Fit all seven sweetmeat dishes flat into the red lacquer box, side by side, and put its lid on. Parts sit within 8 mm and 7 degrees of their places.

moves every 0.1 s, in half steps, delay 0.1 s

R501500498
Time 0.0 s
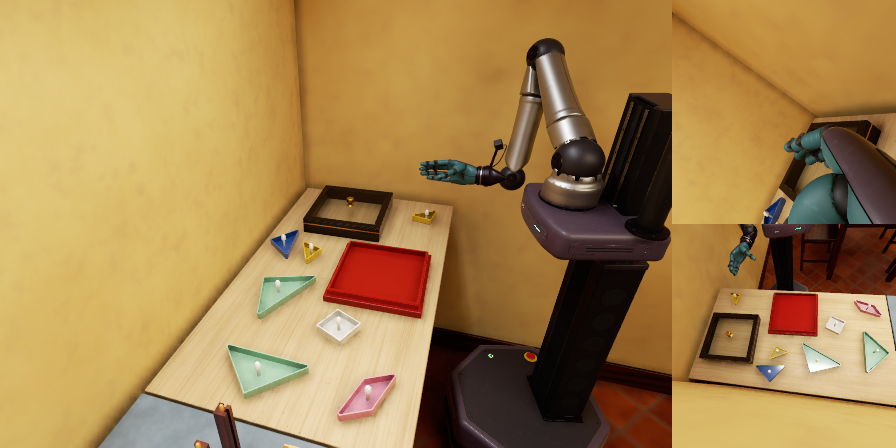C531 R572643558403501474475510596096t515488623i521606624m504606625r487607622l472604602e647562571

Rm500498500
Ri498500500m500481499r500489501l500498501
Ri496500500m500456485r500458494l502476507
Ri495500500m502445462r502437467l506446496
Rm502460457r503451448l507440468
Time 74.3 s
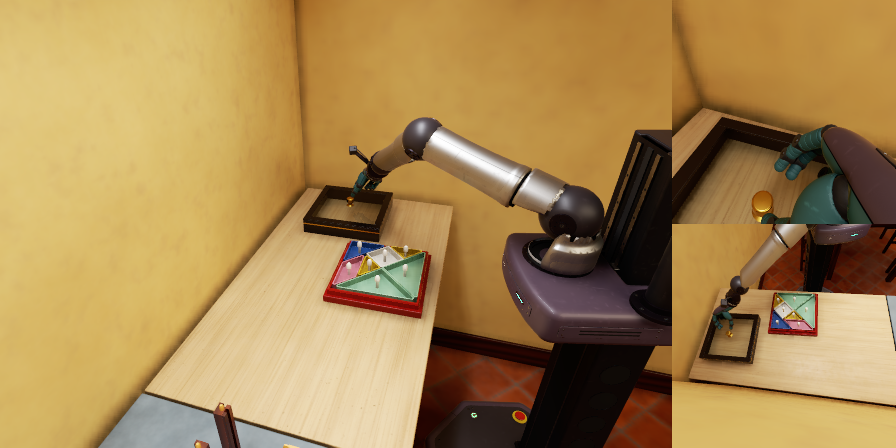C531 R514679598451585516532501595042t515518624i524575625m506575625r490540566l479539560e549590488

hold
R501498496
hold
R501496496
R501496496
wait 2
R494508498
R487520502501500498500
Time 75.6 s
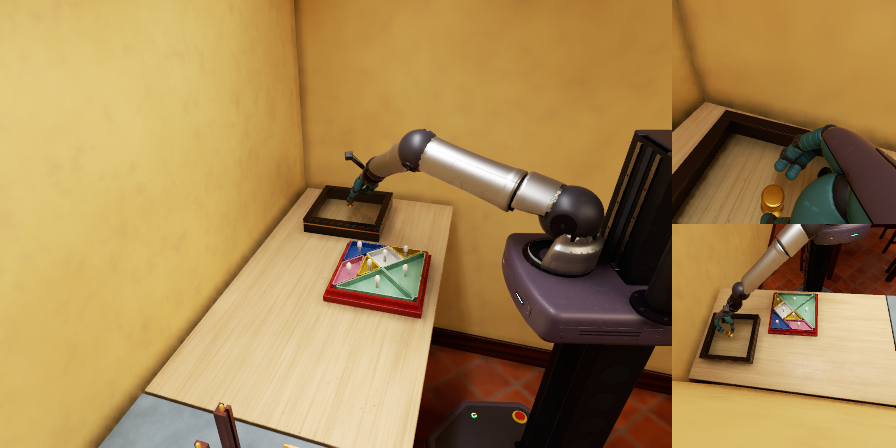C531 R511685599452586516532500595042t515518624i524575625m506575625r490540566l479539560e547597488

R498522499
Rm500501500
hold
Rt500505500i500495500m500495500
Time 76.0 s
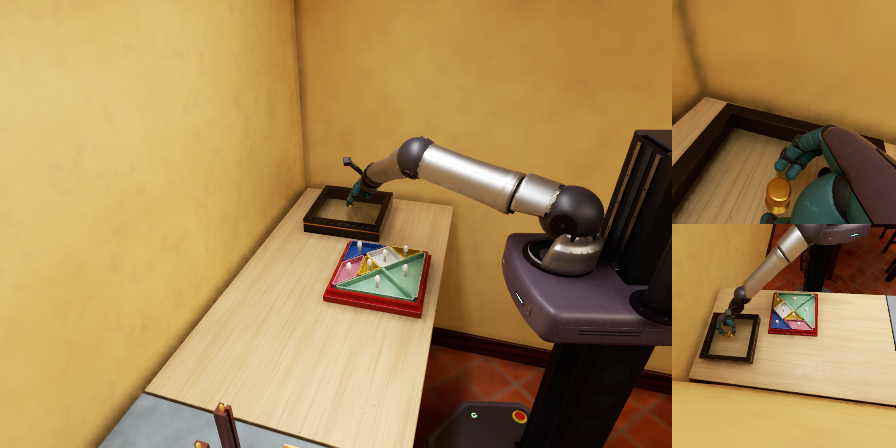C531 R510689599451586517532500595042t515518624i524575625m506575625r490540566l479539560e546602488

Rm500495500
Ri500495500m500495500
Rt500504500i500495500m500495500
Rt500504500i500495500m500495500
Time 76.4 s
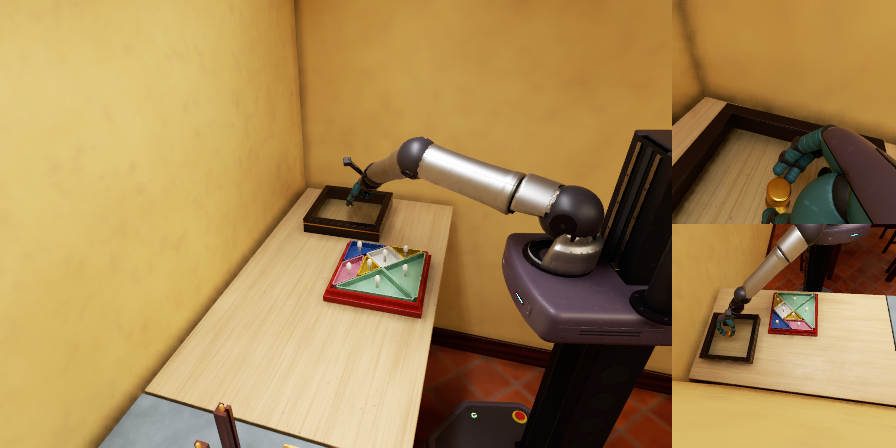C531 R510689599451586517532500595032t515523624i524570625m506570625r490540566l479539560e546602488

Rt500504500i500495500m500495500
Rt499504500i500495500m500495500
Rt499504500i500495500m500495500
Rt500499500i500494500m500495500
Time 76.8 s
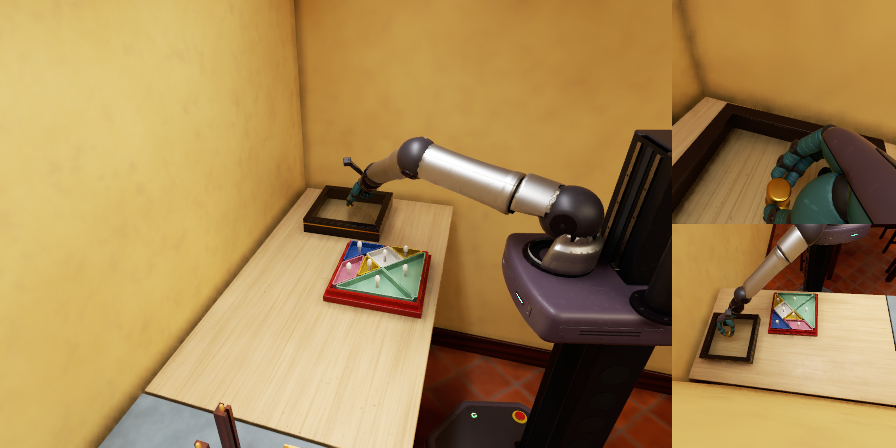C531 R510689599451586517532500595022t515527625i524564626m506564625r490540566l479539560e546602488

Rt500506499i499497499m500498499r500500499
Rt501518495i499493497m500493497r500500497l500501498
Rt503529489i498488495m499489494l501500497
Rt503530488i498486495m499487494r500500497l501500497
Rt503530488i497484494m499485493r500500497l501500497
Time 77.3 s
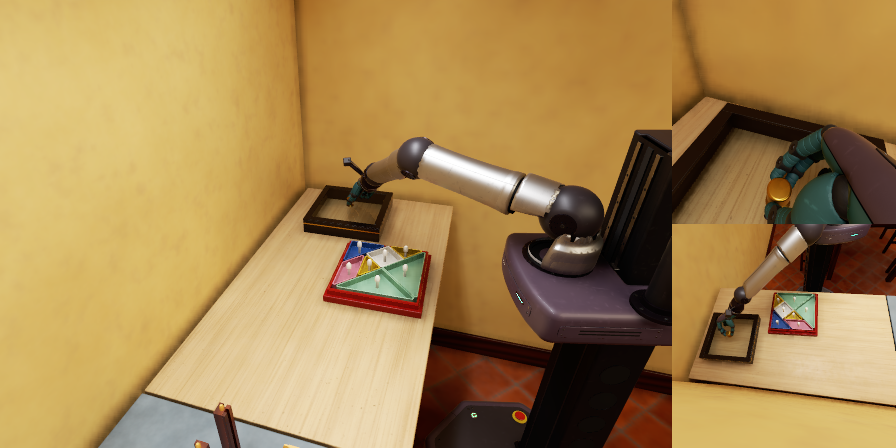C531 R510689599451586517532500595018t515529624i524562625m506562625r490540564l479539558e546602488

R503496499r500500497
Rm500486494r500500497l500500498
Rm500487494r500501497l500500498
hold
